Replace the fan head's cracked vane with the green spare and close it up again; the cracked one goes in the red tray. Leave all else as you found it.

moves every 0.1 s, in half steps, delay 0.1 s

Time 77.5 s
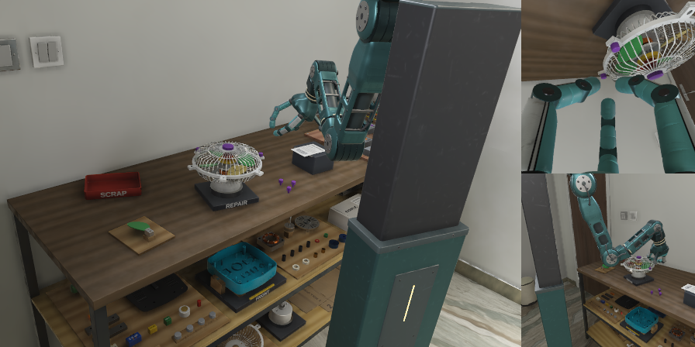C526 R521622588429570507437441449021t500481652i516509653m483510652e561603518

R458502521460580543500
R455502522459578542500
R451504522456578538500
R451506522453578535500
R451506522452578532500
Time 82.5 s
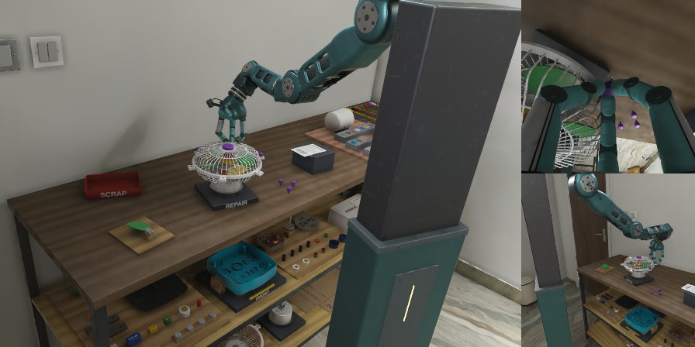C526 R485641599500600500586500550008t500487651i511506652m490506652e533576551

R500482500t500516491i478487485m520488486
R500482500t500518489i475485482m523487483
R501484498t500519489i474485481m524486482
R501492498t500516491i477486484m521488485
R500498500t500512493i481489488m517491489
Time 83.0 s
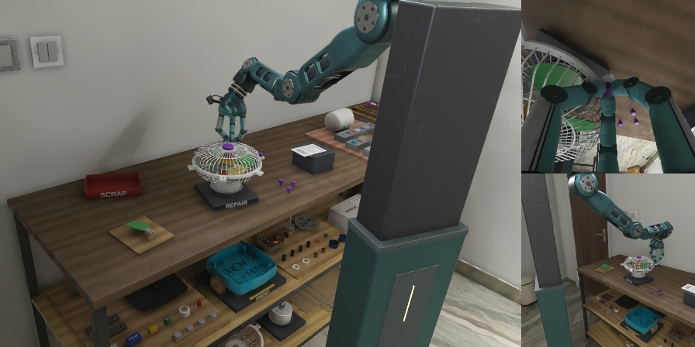C526 R485637599500600500586500550008t500488651i511506652m490506651e533576551

R499500502
hold
hold
hold
hold
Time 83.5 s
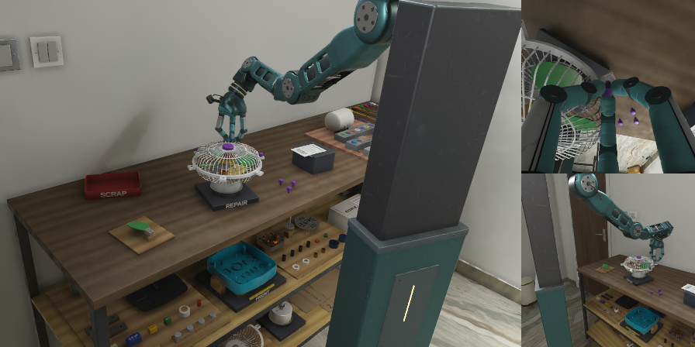C526 R485637599500600500586500550008t500487651i511506652m490506651e533576551

R500498500
R500496500
R500488500
R503480499
R511472501500502500500
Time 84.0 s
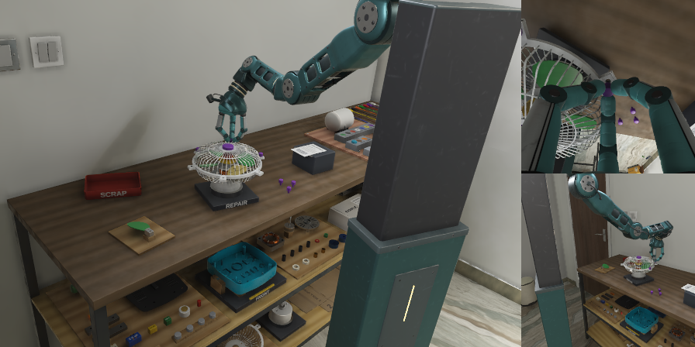C526 R485635599500600500586500550008t500487651i511506652m490506651e533577550

R521468502500504500500
R540478505500506500500
R560494506500508500500
R575518507500508500500
R584538507498510499500
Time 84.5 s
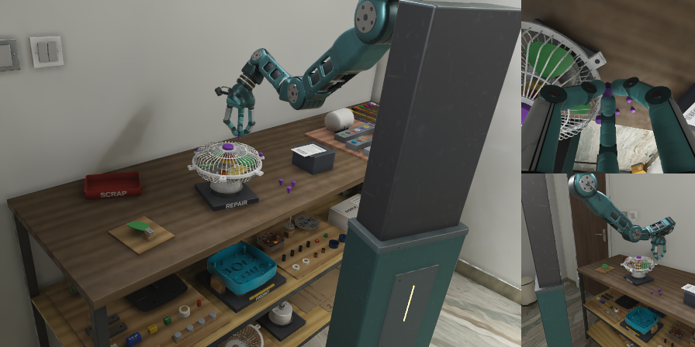C526 R493631600500600500588500547008t500487651i511506652m490506651e538580549

R586552508498510499500
R583560509500510500500
R578564506500510500500
R576568505500510500500
R575568507500510500500
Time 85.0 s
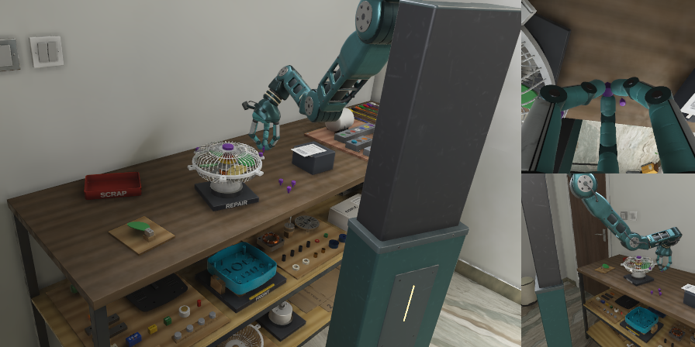C526 R515644602500600500592500538008t500487651i511506652m490506651e550587546

R572568508501510498500
R566564507501508498500t500513494i482488488
R556556504500508500500t500514493i481487487m518490488
R540544505t500516491i478486484m520489486
R526534502t500513493i482488488m517491489
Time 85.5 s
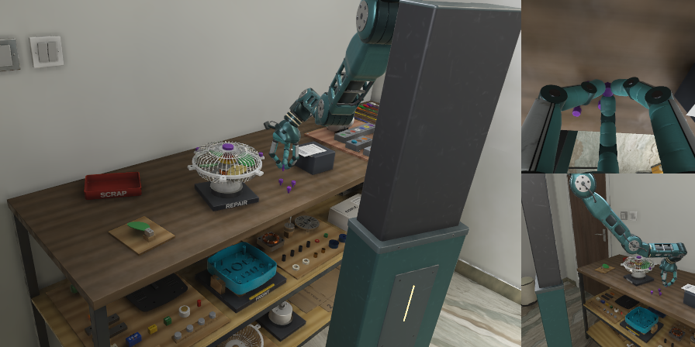C526 R533661604500600499595500530008t500487651i511506652m490506651e559589546

R513524502503502499500i482488488
R502518501i482488488
R498514499i482488488m517491489
R498512499i482488488m517491489
R500510500i482488488m517491489
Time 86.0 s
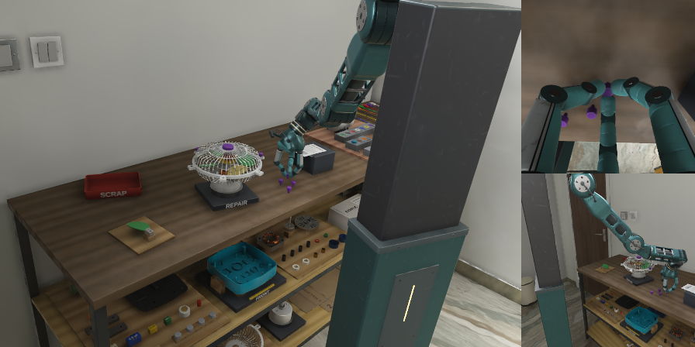C526 R537668605500600500596500529008t500487651i511506652m490506651e560587548

R500506500i482488488m517491489
Ri482488488m517491489
R500502500i482488488m517491489
Ri482488488m517491490
Rt501514493i481487487m518490489
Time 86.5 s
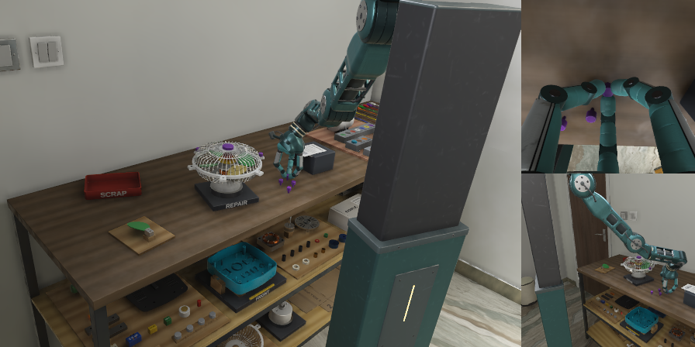C526 R537670605500600500596500529008t500487651i511506652m490506651e560587549

Rt501516491i478485484m520489486
Rt501518490i476484482m523488484
Rt500514492i481487487m519490488
Rt500505498i493495497m507496497
Rt500499500i501500500m499500500
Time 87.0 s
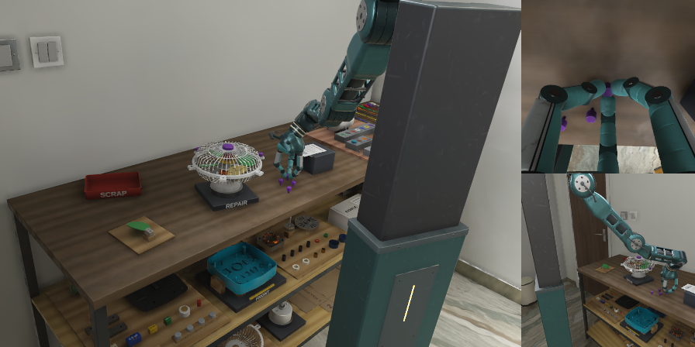C526 R537670605500600500596500529008t500487651i511506652m490506651e560587549

Rt500498500i501501500m499501500
Rt500498500i501501500m498501500
Rt500498500i502501500m498501500
Rt500497500m498501500
hold
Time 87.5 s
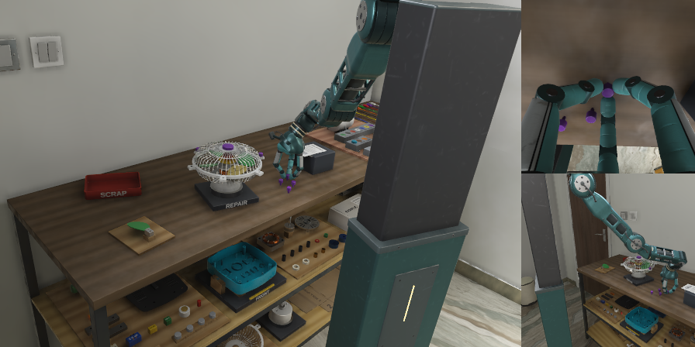C526 R537670604500600500596500529015t500483652i514508653m487508652e560587549

Rt500499500i503502500m498501500
Rt500499501m498501501
Rm498501501
hold
R500498500t500499500m499501500
hold
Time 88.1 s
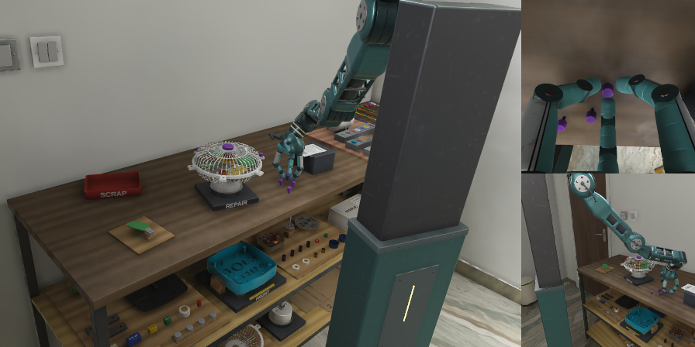C526 R537670605500600500596500529021t500481652i517510653m484509653e560587549

R500498500
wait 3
R500494500
R498488499
R492476498498502499500
R482462495498506499500
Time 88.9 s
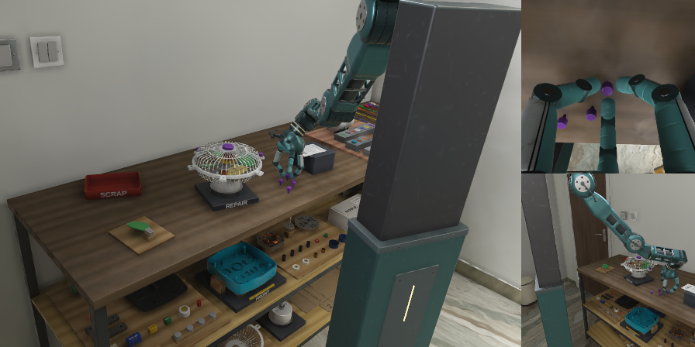C526 R537668605500600501596500529022t500481652i517510653m484509653e560587548

R463446493500512500500
R445434490500516500500
R429428486500520500500
R421426484500524500500
R419426483499526502500
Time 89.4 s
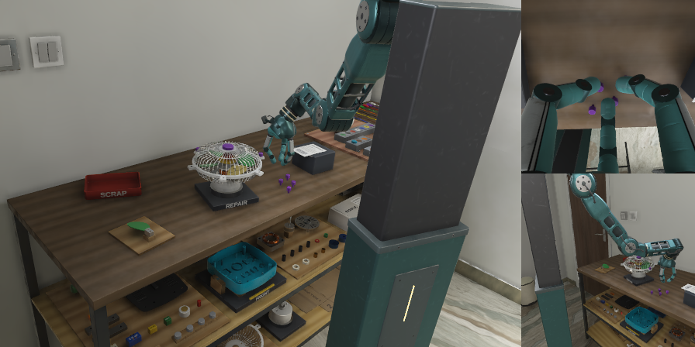C526 R526653602500600500598500518022t500481652i517510653m484509653e556592541

R418426485499526502500
R416428484500526500500
R412434482500528500500
R406446481500530500500
R401460479499530502500
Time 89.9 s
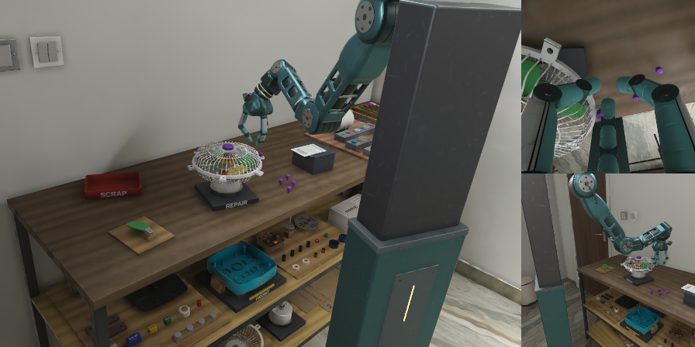C526 R503634597500600500600500493022t500481652i517510653m484509653e546592538

R396476476499532502500
R393488477500532500500
R392498474500534500500
R395504473500532500500
R406516477502528501500
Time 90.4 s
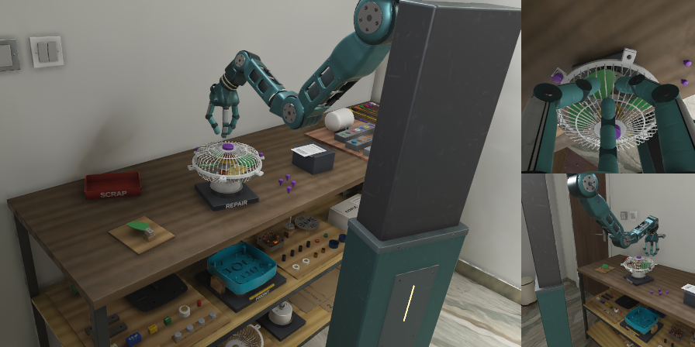C526 R475628591500600500593499464022t500481652i517510653m484509653e532588535

R422524481502524501500
R451524486501516503500
R474518494501508503500
R490512497500504500500
R496504498500502500500
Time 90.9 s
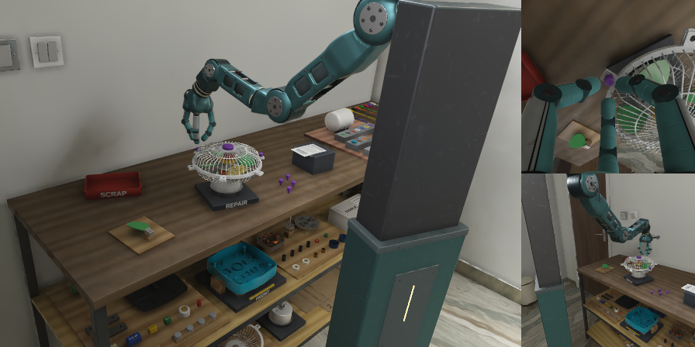C526 R458633586500600500585500448022t500481652i517510653m484509653e522583533

hold
hold
R503512499
R505524498
R504528497
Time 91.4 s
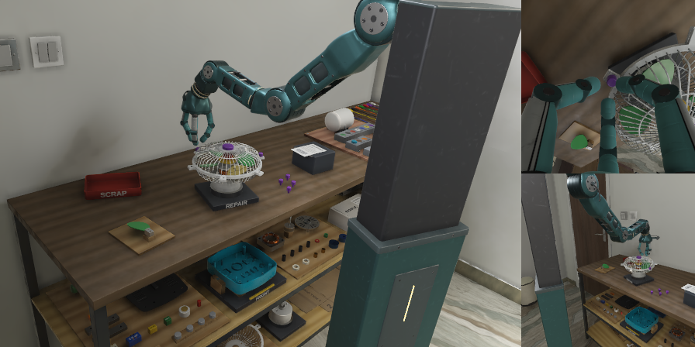C526 R457635586500600500585500447022t500481652i517510653m484509653e522583533

R503522499
R500516500
R500510500
R500506500
R500504500
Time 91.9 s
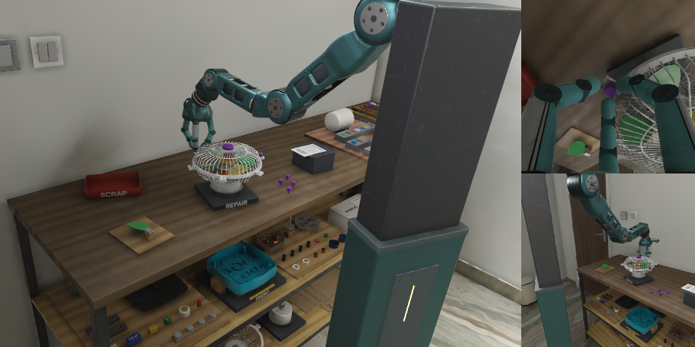C526 R458640585500600500585500447022t500481652i517510653m484509653e522584532

hold
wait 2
R503500499t500505500i495497500m505497500
R504500497
R504502497t500505500i495497500
R501502498t500505500i495497500m505497500
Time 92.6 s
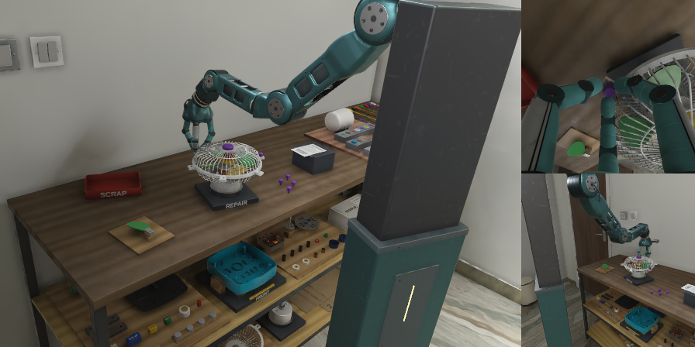C526 R458640585500600500585500447015t500484652i514508653m487508653e523585532

Rt500505500i499500499m501500499
Rt500503498i494497497m505497497
R500504500t500510494i484491490m516491490
Rt500514492i479488487m521488487
Rt500515492i479488486m521488487
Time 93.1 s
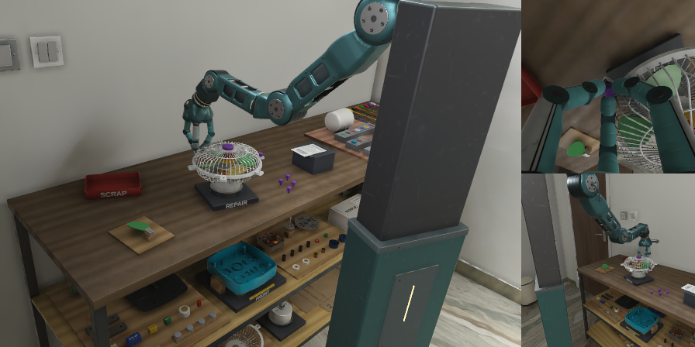C526 R458641585500600500585500447010t500488652i512507653m488507652e523585532

Rt500516491i477487484m523487485
Rt500519488i473485480m526485481
R500498500t500519489
R501494498
R500488500t500516491i477487484m523487484
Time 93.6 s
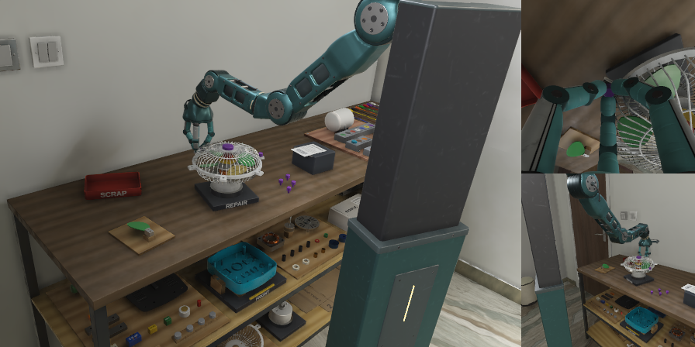C526 R459641585500600500585500447008t500489651i511506652m489506652e523585532

R500484500t500513493i480489487m520489487
R500480500t500516491i478488485m523487485
R500480500t500518489i475486482m525486482
R500482500t500519489i474486481m526485481
hold
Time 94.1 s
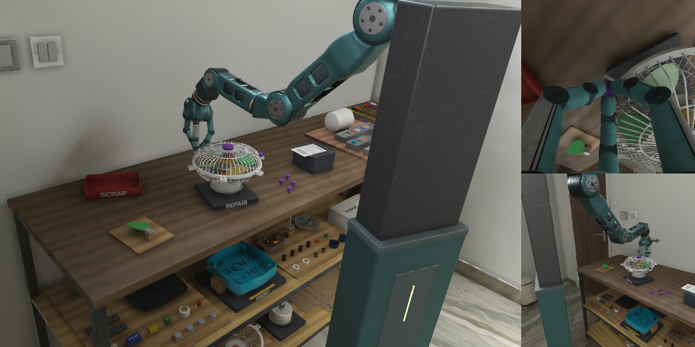C526 R458638585500600500585500447008t500488651i511506652m489506652e523585532

Rt500513493i480489487m520489487
Rt500512493i481490488m519489487
R500502500i481490488
Ri481490488
hold
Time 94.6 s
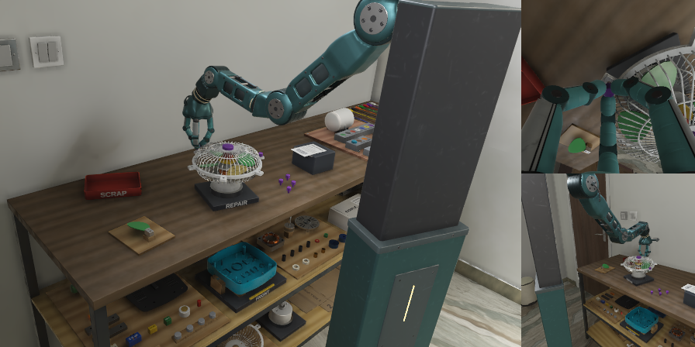C526 R458638585500600500585500447008t500488651i511506652m489506652e523585532

hold
R500498500
R500494500
R500486500
R504476500
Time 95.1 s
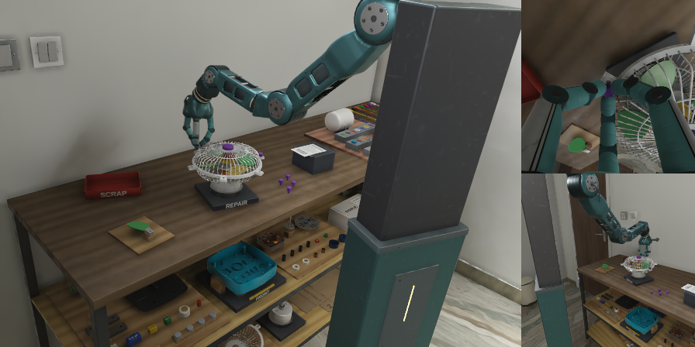C526 R458637585500600500585500447008t500488651i511506652m489506652e523585532

R514462503500502500500
R529454504500504500500
R555456508500508500500
R578466510500512500500t500514493i479489487m521489487
R596480511498516499500t500516491i477488484m523487484
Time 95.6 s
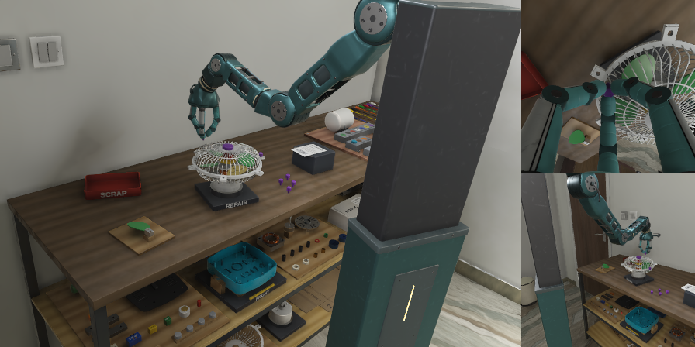C526 R465627586500600500583500445008t500488651i511506652m489506652e526587532

R605492509498518499500t500518490i475487482m525486482
R610500509498518499500t500519489i474486481m526486481
R610508509501518498500i474486481m526486481
R605518506501516498500i474486481m526486481
R601530504498516499500i474486481m526486481
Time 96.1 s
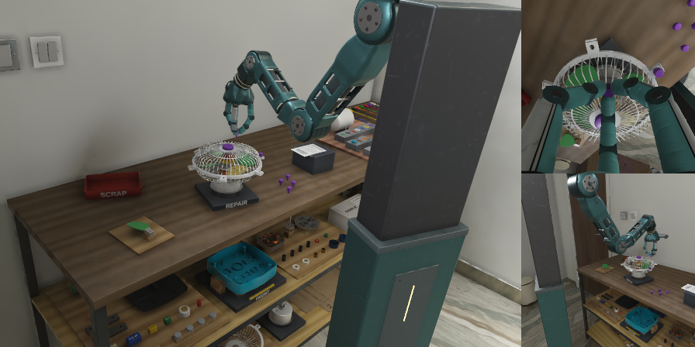C526 R492625589499600500573501432008t500489651i511506652m489506652e541595529

R597542502498516499500t500516491i477488484m524487484
R594554501501516498500t500512493i481491488m520490487
R589562498501516498500i481491488m520490487
R588566495500514500500i481491488m520490487
R588568495500514500500i481491488m520490487
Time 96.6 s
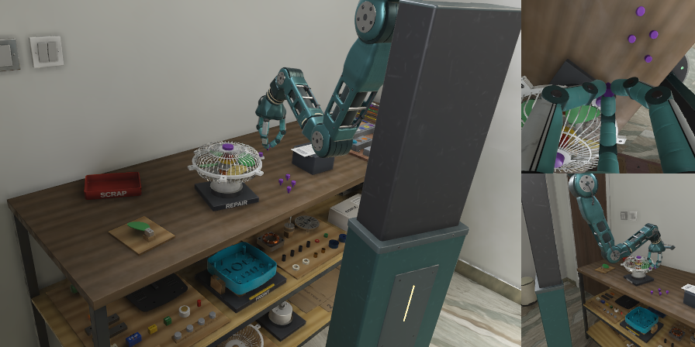C526 R518637590500600500563500422008t500488651i511506652m489506652e554602520

R586568494501514498500i481491488m520490487
R585568496501514498500i481491488m520490487
R585568496500514500500i481491488m520490487
R579562495500514500500i481491488m520490487
R570556495501512498500i481491488m520490487
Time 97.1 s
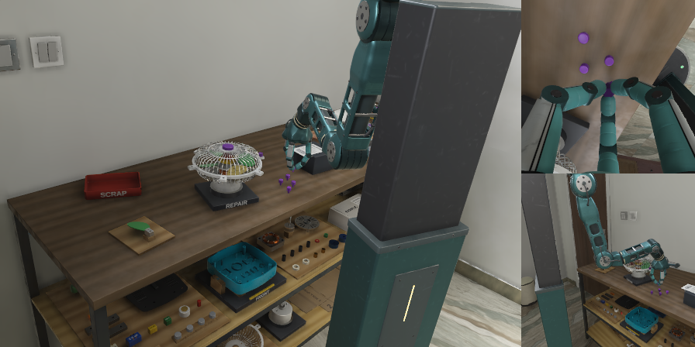C526 R541655589499600500552500414008t500488651i511506652m489506652e563606510

R551546497501510498500i481491488m520490487
R532534498i481491488m520490487
R516524499i481491488m520490487
R504520500i480491488m520490487
R500514500i480491488m520490487
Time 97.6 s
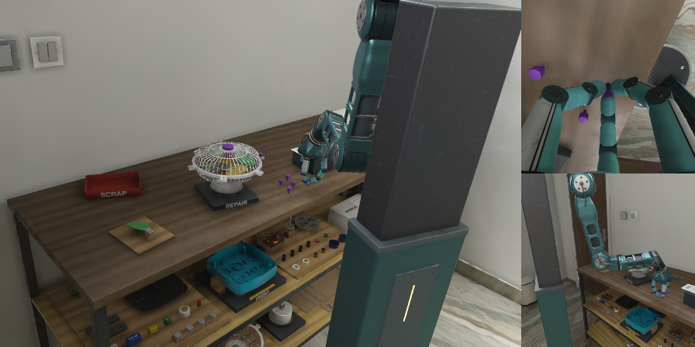C526 R553667589500600500546500411008t500488651i511506652m489506652e565606507

R498512499i480491488m520490487
R500510500i480491488m520490487
Ri480491488m520490487
R500502500i480491488m520490487
Ri480491488m520490487
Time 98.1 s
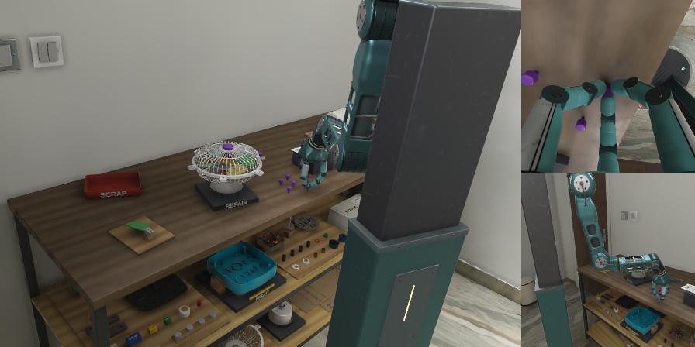C526 R553670589500600500546500411008t500488651i511506652m489506652e565606507

R500502500i480491488m520490487
Ri480491488m520490487
Rt500514493i479490487m521489486
Rt500516492i477489485m523488484
Rt500513493i481491488m519490488
Rt500504498i493497497m507496497
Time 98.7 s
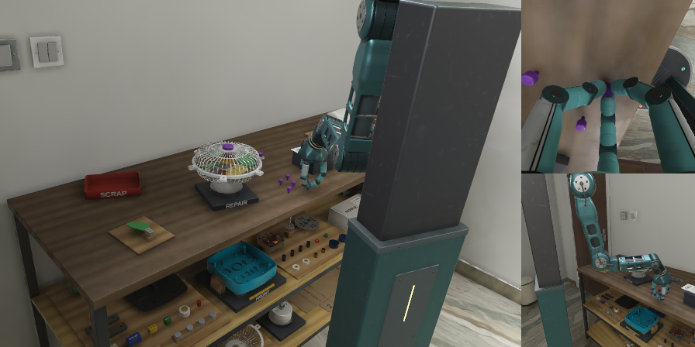C526 R553670589500600500546500411008t500488651i511506652m489506652e565606507

Rt500499500i501500500m499500500
Rt500498500i501501500
Rt500498500i501501500m499501500
Rt500498500i502501500m498501500
Rt500497500i503502500m497502500
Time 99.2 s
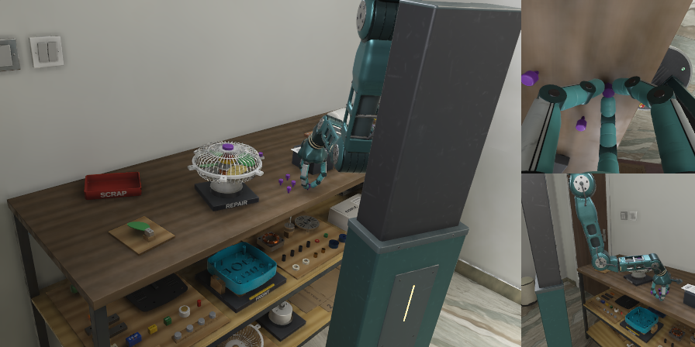C526 R553670589500600500546500411013t500486652i513507653m487508653e565606507

hold
Rt500498500m498501500
Rt500498500i502501500
hold
hold
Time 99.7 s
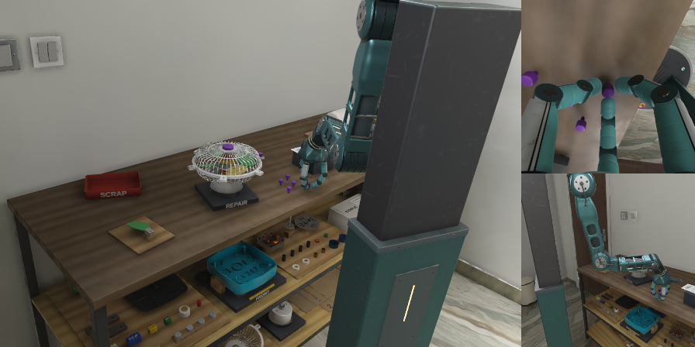C526 R553670589500600500546500411020t500482652i516509653m484509653e565606507

R500498500t500499501m499500500
hold
R500498500
hold
hold
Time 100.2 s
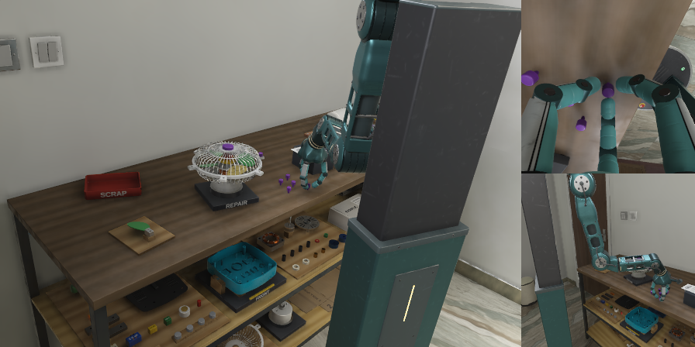C526 R553669589500600500546500411022t500481653i517510653m483510653e565606507

hold
hold
R500496500
R498488499
R492476498500498500500
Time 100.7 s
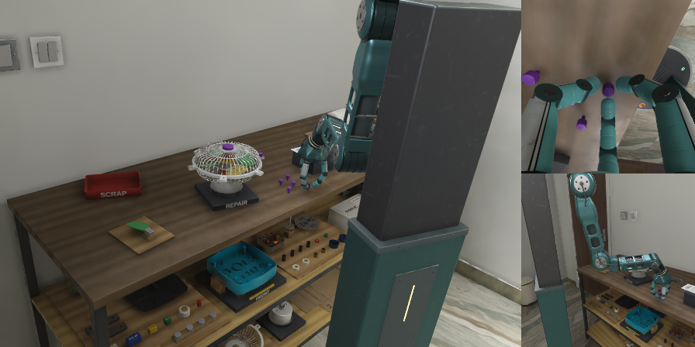C526 R553669589500600500546500411022t500481653i517510653m483510653e565606507

R483466498500494500500
R466454496500488500500
R449444494500480500500
R431436494500472500500
R420434493498468499500
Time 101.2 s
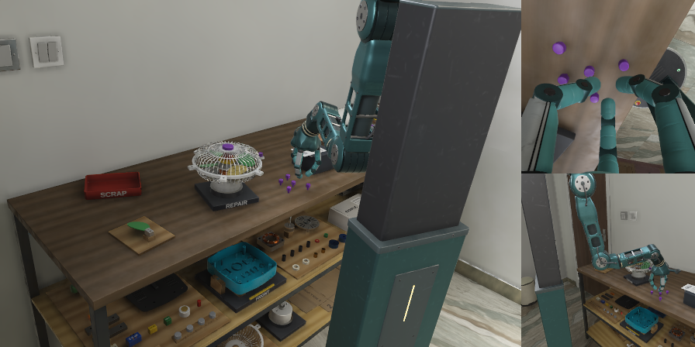C526 R545657588500600501556501417022t500481653i517510653m483510653e564606507

R417432491498466499500
R415432490499466502500
R416434493499468502500
R419438492499468502500
R428450492499470502500
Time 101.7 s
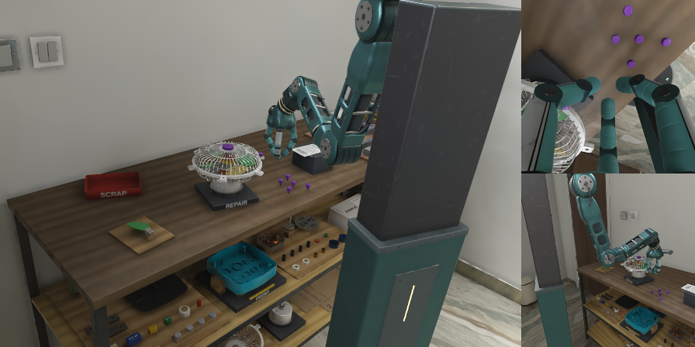C526 R523639585500600501578500438022t500481653i517510653m483510653e559604514

R440468494499476502500
R463486497500486500500
R481498497500492500500
R492502498
hold
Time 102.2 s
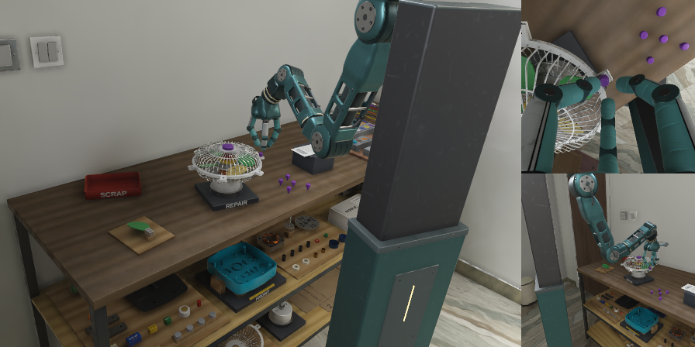C526 R511634583500600500587500451022t500481653i517510653m483510653e553602520

hold
hold
R498514499
R495524497
R497526496
R498522499
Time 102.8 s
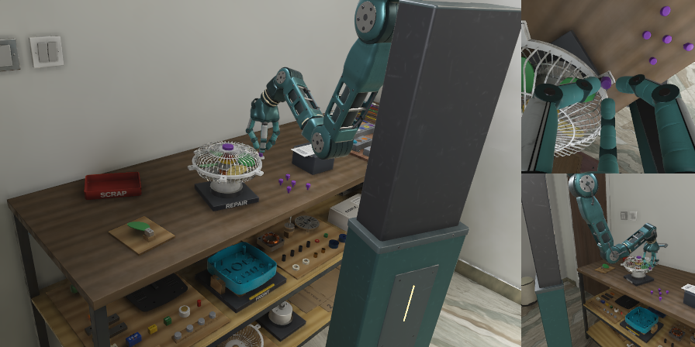C526 R511636583500600500587500451022t500481653i517510653m483510653e553602519

R500516500
R500512500
hold
R500504500
hold
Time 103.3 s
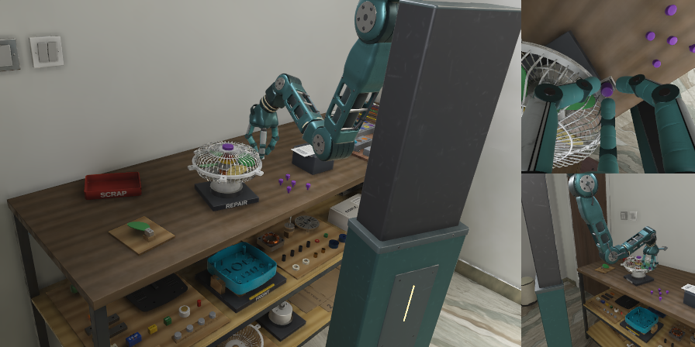C526 R510640583500600500587500451022t500481653i517510653m483510653e554603518

hold
hold
R498500499t500506500i496497500m505497500
hold
R499500497t500506500i495497500m505497500
R499502497t500506500i495497500m505497500
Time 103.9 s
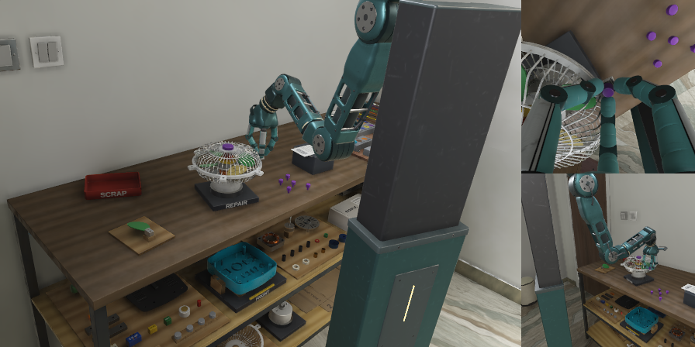C526 R510641583500600500587500451014t500485653i514508653m487508653e554603518

Rt500501500i495497500m501499500
R500504500t500505497i494496496m507496496
Rt500513492i484491489m517490489
Rt500521488i476486482m526485481
R500502500t500522487i475486481m527484480
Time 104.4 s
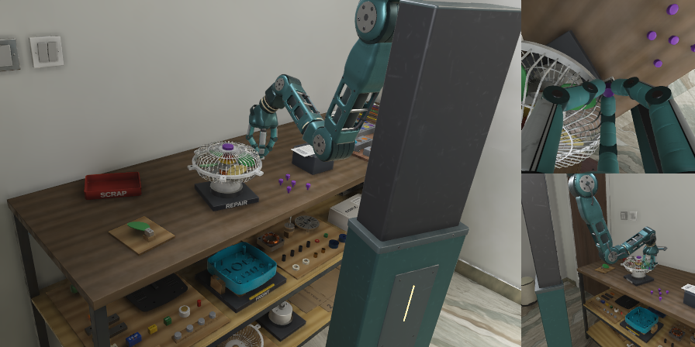C526 R510641583500600500587501451009t500488652i511506652m488507653e554603518

hold
Rt500521488i476486482
R500500500500500500500
R500496500
R499492502
R499486502
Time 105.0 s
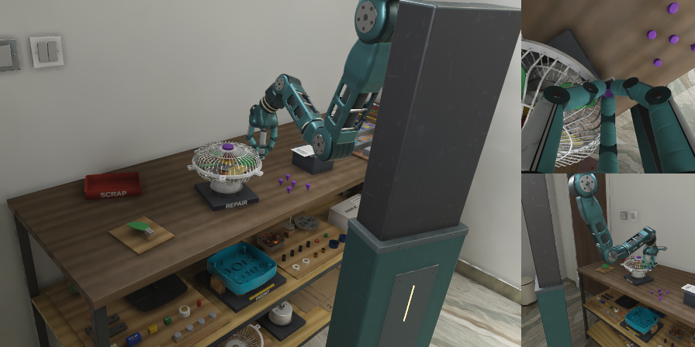C526 R510641582500600500587500451008t500488652i510506652m488507653e554603518

R499484502
R500482500
R500484500
R500492500
hold
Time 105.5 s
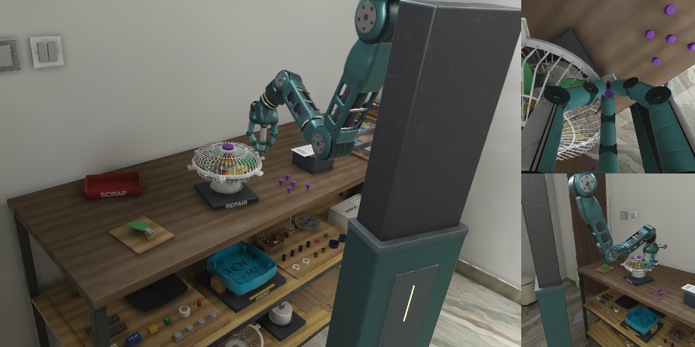C526 R510637583500600500587501451008t500488652i511506652m489506652e553603518

hold
hold
hold
hold
hold
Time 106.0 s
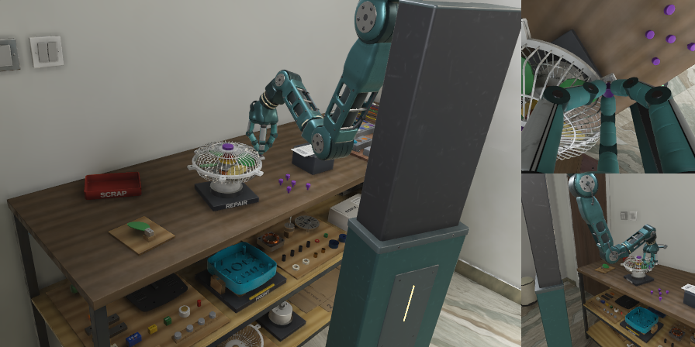C526 R510637583500600500587500451008t500488652i511506652m489506652e553602519

R500498500
R500494500
R502490501501496498500
R502486501504490493500
R505486503510478485500
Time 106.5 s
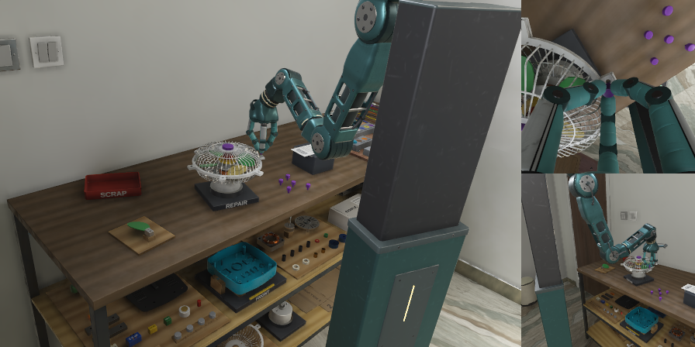C526 R510636583501600501588500453008t500488652i511506652m489506652e553602519

R508488506517462475500
R512492508524444465500
R515492510529432456500
R520494510531424453500
R521494511529422452500i476487483m527484479
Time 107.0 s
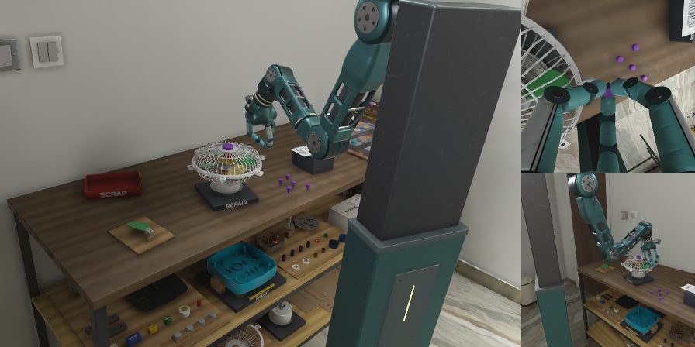C526 R515633586525591532596473501008t500488652i511506652m489506652e550602517

R525496513526422453500
R526496515523420451500
R526498515521420450500
R528498516518420451500
R532498516515420449500
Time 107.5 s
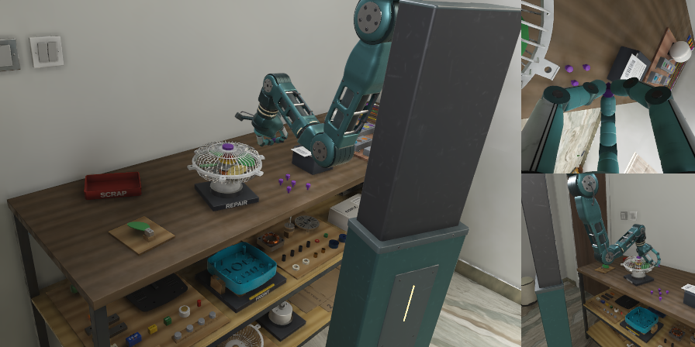C526 R521631591524571567561436546008t500488652i511506652m489506652e553604512

R534498517513418448500
R536500518508418448500
R537502519504420448500
R537504519500420446500
R537506519497420445500
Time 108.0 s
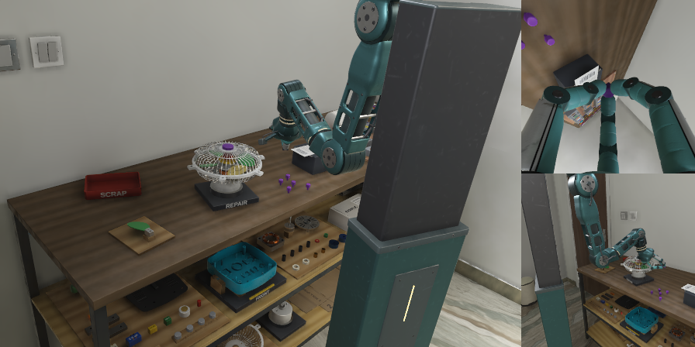C526 R530631596497558581484419557008t500488652i511506652m489506652e559606506

R536508518490422445500
R536510518483424444500
R536510518476426445500t499520488i476487483m526484479
R534510517470426444500i476487483m526484479
R533508515462428447500t499520488i476487483m526484480
